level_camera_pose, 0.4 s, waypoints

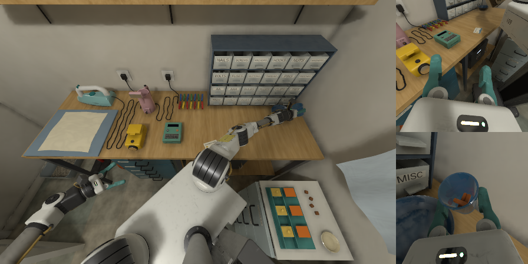R 635 636 574, 89 13 44, 43 -61 -67, 54. L -346 575 157, 73 26 64, 57 30 -77, 72. Camera 730, 0 84 54, 100 0 0
R659659393589513544543439433054 L413644289573526564557530423072

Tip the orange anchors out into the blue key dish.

R658659394589513545542435436050
